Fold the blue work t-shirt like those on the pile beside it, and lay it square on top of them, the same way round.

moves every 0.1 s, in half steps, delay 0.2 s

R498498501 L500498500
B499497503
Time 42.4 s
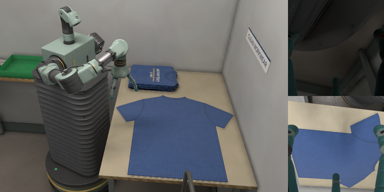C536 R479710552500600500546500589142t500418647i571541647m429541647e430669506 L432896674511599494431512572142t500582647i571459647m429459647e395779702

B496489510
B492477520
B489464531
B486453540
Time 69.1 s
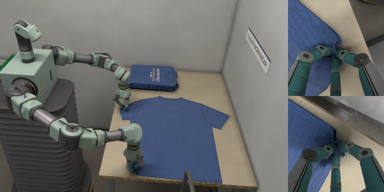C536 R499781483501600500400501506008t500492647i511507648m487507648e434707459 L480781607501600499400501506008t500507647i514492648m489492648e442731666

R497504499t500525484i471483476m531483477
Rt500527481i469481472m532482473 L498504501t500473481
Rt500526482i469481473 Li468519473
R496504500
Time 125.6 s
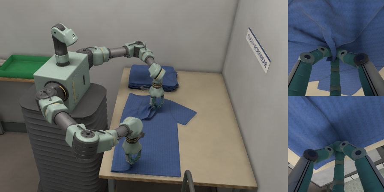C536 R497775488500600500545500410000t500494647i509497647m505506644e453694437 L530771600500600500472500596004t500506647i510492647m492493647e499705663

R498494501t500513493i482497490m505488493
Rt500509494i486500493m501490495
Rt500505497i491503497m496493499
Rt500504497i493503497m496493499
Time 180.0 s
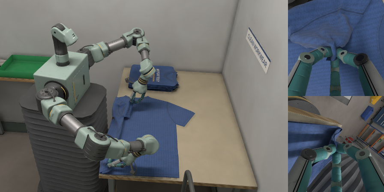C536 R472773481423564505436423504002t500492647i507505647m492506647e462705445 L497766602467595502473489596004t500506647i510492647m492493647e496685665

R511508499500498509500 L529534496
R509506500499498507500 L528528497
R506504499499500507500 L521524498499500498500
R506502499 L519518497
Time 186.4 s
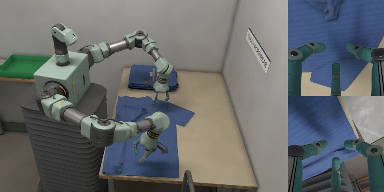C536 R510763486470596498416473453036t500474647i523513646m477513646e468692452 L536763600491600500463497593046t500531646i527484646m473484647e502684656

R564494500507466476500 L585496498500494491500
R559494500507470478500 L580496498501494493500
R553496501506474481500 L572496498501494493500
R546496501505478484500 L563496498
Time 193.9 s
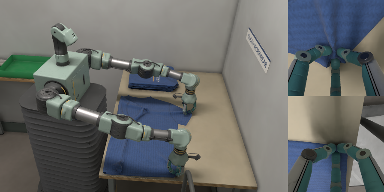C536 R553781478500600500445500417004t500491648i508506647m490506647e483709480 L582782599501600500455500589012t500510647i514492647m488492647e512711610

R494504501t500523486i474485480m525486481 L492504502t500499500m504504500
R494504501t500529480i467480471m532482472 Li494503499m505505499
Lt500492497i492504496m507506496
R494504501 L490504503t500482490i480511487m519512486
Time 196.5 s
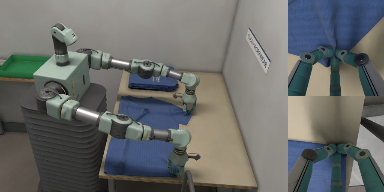C536 R553781478500600500445500417001t500493647i508506647m492505646e483709480 L582781599501600500455500589003t500506647i510493647m492493647e512711610

hold
R492502502 L491498500
R492500502499500498500 L491496500501500497500
R492496502500500496500 L492490502501500493500
R492490502499500494500 L491484505500500491500
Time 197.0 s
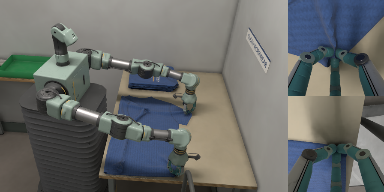C536 R553781478500600500445500416001t500493647i508506647m492505646e483709479 L582781599501600500455500589003t500506647i510493647m492493647e512711610

R493486504500502491500 L492480506498500488500
R493482504500502491500 L494478506498500488500
R493484504500500491500 L497482506498500488500
R493486504500500491500 L498484505498502488500
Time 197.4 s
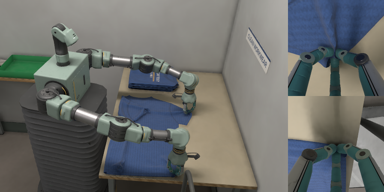C536 R553781478503600499445501417001t500493647i508506647m492505646e481708474 L582780600505600500455502589003t500506647i510493647m492492647e512707621

R496490505500500491500 L501488506498502488500
R497490504499500489500 L505490509500500487500
R498490505499500489500 L508490511500500487500
R498492505499500489500 L512490514500500487500
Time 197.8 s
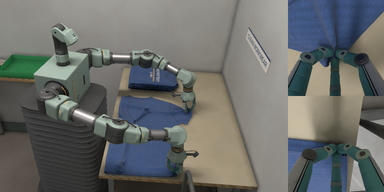C536 R553779479508600499445504417001t500493647i507506647m493505646e479706469 L582778600512599499456506590003t500506647i510493647m492492647e512704629

R498492505500500491500 L514492513500500487500
R500494504500500491500 L515494515500500487500
R500496504 L513496511499500489500
R499496503500500496500 L509496509
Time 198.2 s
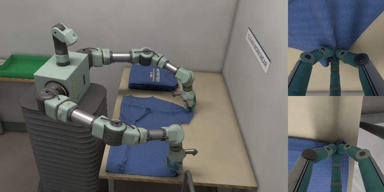C536 R553778480514599499445506417001t500493647i507506647m493505646e477705465 L585777602519598499457509590003t500506647i510493647m492492647e511702633

R499498503 L503496505500500496500
L500496504
hold
hold
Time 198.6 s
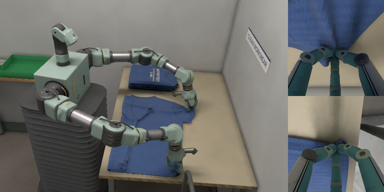C536 R554777480516599498445508417001t500493647i507506647m493505646e477705464 L587777604523597498457512590003t500506647i510493647m492492647e511703635

hold
hold
hold
R495496498 L496496500
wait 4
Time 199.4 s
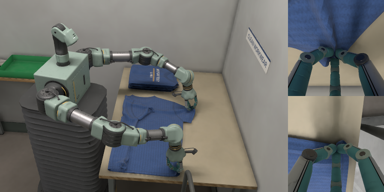C536 R554778480516599499445508417001t500493647i507506647m493505646e477705464 L587777604524597499457512590003t500506647i510493647m492492647e510703635

hold
R496496500499500498500 L494492501
R494494501501500497500 L491486500499500498500
R492490502500500496500 L487478500500500496500
R491486500500500496500 L484472500
R488484499501500493500 L479466500499500494500
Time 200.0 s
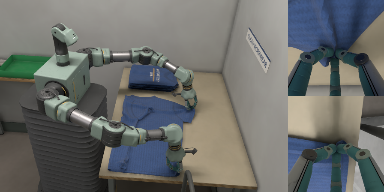C536 R554777480517599499445508417001t500493647i507506647m493505646e476705463 L587776604524597499457512589003t500506647i510493647m492492647e510702636

R487482500500500491500 L475458500498500492500
R483482502500500491500 L469454501500500491500e488464536
R482482500499500489500 L465450498500500491500e487460534
R480482501499500489500 L462450500500500491500
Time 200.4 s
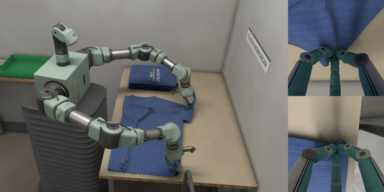C536 R553775481521598499446510417001t500493647i507506647m493505646e474704460 L584771604528596498457514589003t500506647i510493647m492492647e509698641

R479480500499500489500 L459452499500500491500
R479480502500500491500 L457454500500500491500
R479482502500500491500 L457454500500500491500
R479482502500500491500 L455456501500500491500
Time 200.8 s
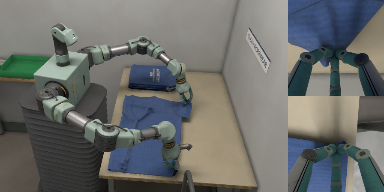C536 R550772481527596498446513417001t500493647i507506647m493505646e471702455 L578763604533594498458516589003t500506647i510493646m492492647e506691648

R478484501502500490500 L454456499500500491500
R476484502502500490500 L450458500498500492500
R473484501500500491500 L448458500499500494500
R472484503499500489500 L444458501499500494500
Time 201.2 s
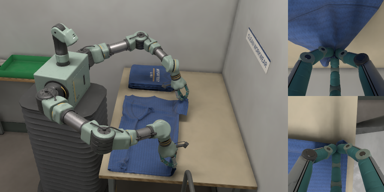C536 R547770481532595498447516417001t500493647i507506647m493505646e467701450 L572756604538593498459519589003t500506647i510493646m492492647e502686655

R471484502499500489500 L442460502501500493500
R470486503500500491500 L437462502501500493500
R469486501500500491500 L437462502501500493500
R470486503500500491500 L436464503499500494500
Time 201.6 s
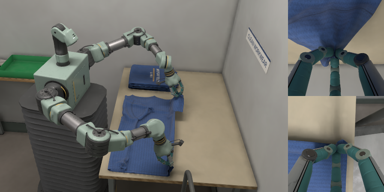C536 R543768481537593498448519417001t500493647i507506647m493505646e463700446 L563750604542591497460521589003t500506647i510493646m492492647e498682661

R470488503500500491500 L437468502499500494500e476476524
R471488502 L442472502
R474490502499500494500 L448476500500500496500
R480492501 L460482501
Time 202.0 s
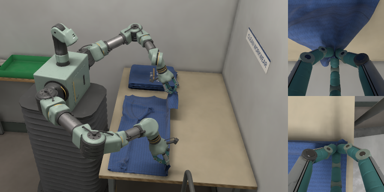C536 R539766482542591498449521417001t500493647i507506647m493505646e459699442 L553745605545589497461523589003t500506647i510493646m492492647e494678666

R484496500500500496500 L469486501
L482490500
hold
hold
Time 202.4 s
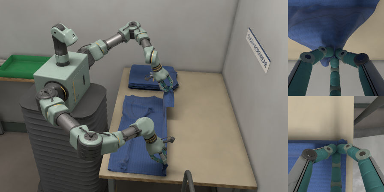C536 R536765482544590497450522416001t500493647i507506647m493505646e457699440 L547742605547588497461523589003t500506647i510493646m492492647e491675669

hold
R498496501
hold
hold
R498496501
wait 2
L495500498
R496500500 L490504498
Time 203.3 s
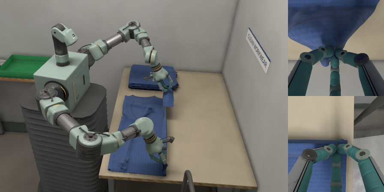C536 R536765482544590497450522416001t500493647i507506647m493505646e456699439 L547742605546589497461523589003t500506647i510493646m492492647e491675669

R491502500499500498500 L484512500
R487506500 L478518501
R482508500 L471524502
R478508501501500497500 L466528500
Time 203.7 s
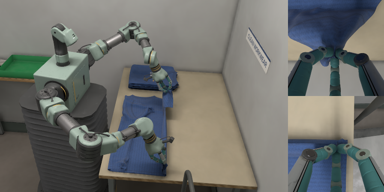C536 R535765482544590497450522416001t500493647i507506647m493505646e456699439 L545743604546589497461523589003t500506647i510493646m492492647e491675669

R475510500500500496500 L462532500501500502500
R475510500 L459534499
R475512500 L457536500
R475512500499500498500 L457536500499500503500
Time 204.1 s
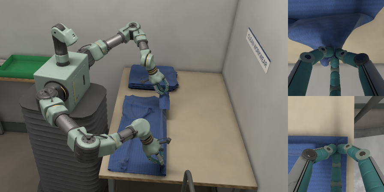C536 R532767482546589497450523416001t500493647i507506647m493505646e454701438 L540748604546589497461523589003t500506647i510493646m492492647e490677670

R475512500500500496500 L457536500
R476510502 L457536500499500503500
R476510502 L455536501500500504500
R476510502499500498500 L457534500500500504500
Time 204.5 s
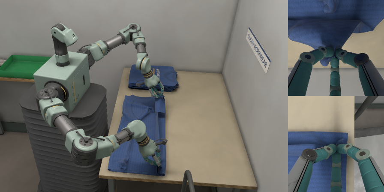C536 R528769482547588497451524416001t500493647i507506647m493505646e452702436 L534755605545589497461523589003t500506647i510493646m492492647e491680671

R475510500499500498500 L455534501502500508500
R475512500 L457534500500500509500
R475512500 L457534500501500511500
R475512500 L457534500501500511500
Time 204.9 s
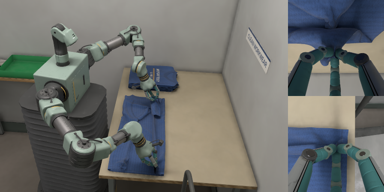C536 R525771482548587497451524416001t500493647i507506647m493505646e450704434 L527761605542591497460521589003t500506647i510493646m492492647e491683672

R476510502499500498500 L455534501501500511500
R476508502 L458532502501500511500
R476508502 L458530502501500511500
R478508501 L460528501500500509500
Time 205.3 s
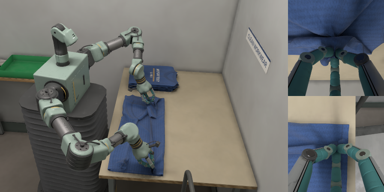C536 R521774482549587496451524416001t500493647i507506647m493505646e448705433 L520767605537593498459518589003t500506647i510493646m492492647e492686671

R480508501502500499500 L464524501500500509500
R482506500 L470522503
R487504500 L476516502500500504500
R489500501499500498500 L482510500500500504500
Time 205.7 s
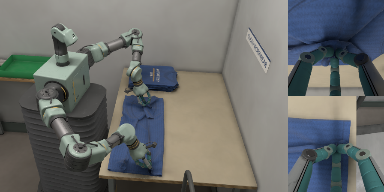C536 R518775483549587497451524416001t500493647i507506647m493505646e446706432 L514772605532595498458516589003t500506647i510493646m492492647e493688671

hold
L494500501
hold
hold
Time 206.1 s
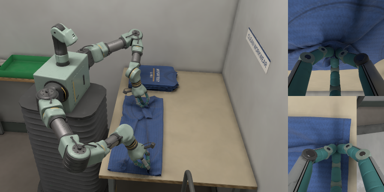C536 R517776483550587497451525416001t500493647i507506647m493505646e445707431 L511774605530596498458515589003t500506647i510493646m492492647e493690671

R498498501
L497498499
R498500501
hold
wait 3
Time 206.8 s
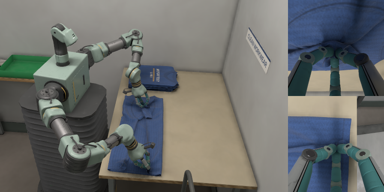C536 R517776483550587496451525416001t500493647i507506647m493505646e445707431 L511774605529596498457515589003t500506647i510493646m492492647e493690671

Rt500527481i469480472m529482474 Lt500473481i470519474m531521472
Rt500517488i479486482m520488483 Lt500484488i479513483m521515482
Rt500495497i500498495m500499496 L496498500t500507497i499501496m500503495
R497496499501500502500t500481499i515507499m484508500 L494498501t500521499i515492500m484494499
Rt500478500i519509501m482511501 L494496501501500502500t500523501i518490502m481491501
R496494500501500502500t500483502i517510503m483510503 L494496501t500519501i517490502m483490502
R496494500501500502500t500494501i508504501m493505501 L496494500499500503500t500507501i507496501m492495501
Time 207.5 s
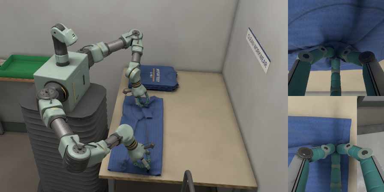C536 R517776483550587497451525416008t500486645i510506644m490505644e445707431 L511774605529596498458515589011t500514645i512493644m489493644e493690671

R494494501i502501501m498501501 L496494500m498499500
R494492501499500503500t500501500 L496494500499500503500t500499500
R494490501499500503500 L496494500
R492490502500500504500 L497492499500500504500
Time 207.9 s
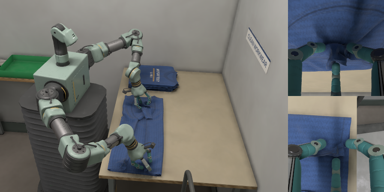C536 R516776483549587497451525416043t500470647i525514646m475515647e445707431 L510773605528596498457514589046t500531647i527484647m473484647e493689671

R491490500502502504500 L500490500500502504500
R489486501504512512500 L501486497501504506500
R488482502508522519500 L502482495501508511500
R483472507509532525500 L504474486502510512500
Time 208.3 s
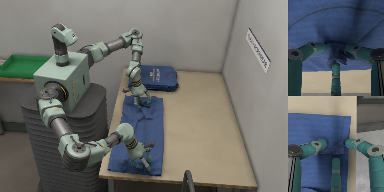C536 R515775483547588497450524416042t500471647i525514647m475515647e445706431 L510773605526596498457513589045t500530646i527484647m473485647e493688671

R477466508511536528500 L508466480501510515500
R472458511511536528500 L511456474504510516500
R465450512511536528500 L514446467502510517500
R460444514511536528500 L515436460502510517500
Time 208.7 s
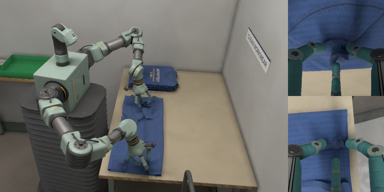C536 R513772483536593495436520426042t500471647i525514647m475515647e448702433 L511769604520598498461510591045t500530646i527485647m473485647e493685670

R457438516511536528500 L518432457501510515500
R455436517511536528500 L518428454503510514500
R455436517510534527500 L518428454503510514500
R457442514509530525500e506466508 L518434457502510512500
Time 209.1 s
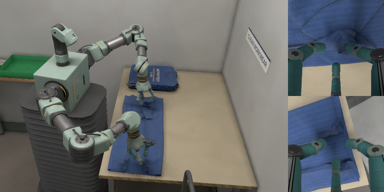C536 R507764485520598495420513442042t500471647i525514647m475515647e450697435 L513761598510599499465505594045t500530646i527485647m473485647e495678664

R464450513509526520500e503468505 L516442462501508511500
R471460509506520515500e503476505 L512452471500506509500
R477468508504514512500 L508464477501504506500
hold
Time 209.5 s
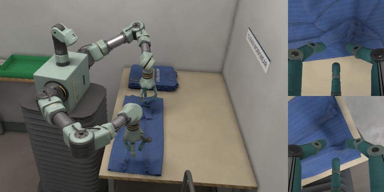C536 R500754488505600498410504457042t500471647i525514647m475515647e451691435 L517750591503600500470501595045t500530646i527485647m473485647e497671656

hold
hold
L498496501
hold
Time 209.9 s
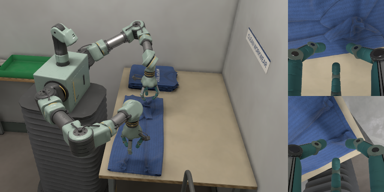C536 R497751489500600500407500463042t500471647i525514647m475515647e450689436 L518746588500600500472500596045t500530646i527485647m473485647e498668653

hold
hold
hold
L499498503
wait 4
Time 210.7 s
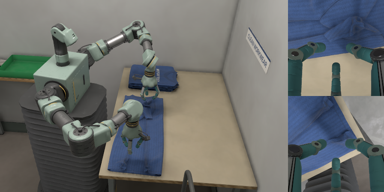C536 R497751489500600500407500463042t500471647i525514647m475515647e451689436 L518746588500600500472500596045t500530646i527485647m473485647e498668653

L495502507t500492500i492504500m507504500
L492506515t500489500i489506500m510506500
L489512526t500489500i490506500m510506500
L487518534t500494498i491506496m509505497
L482524543t500498500i497502500m503501500
L481532549t500494498i492505497m508504497
